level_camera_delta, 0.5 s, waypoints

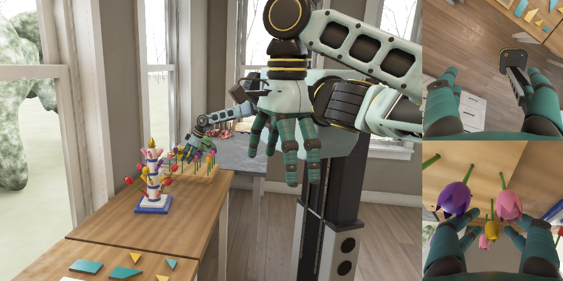R -124 483 1425, -44 90 -2, 5 0 -100, 40, tips 19 -28 131, 19 28 131, -19 29 131, -19 -29 132. L 115 155 444, 0 100 0, -30 0 96, 112, tips 19 66 131, 19 -66 131, -19 -66 131, -19 66 131. Base. Camera 604, 0 26 97, 100 -1 0

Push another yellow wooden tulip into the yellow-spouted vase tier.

R500504499500500500501t500500499i500500500r500500500 L500500500 B500500500
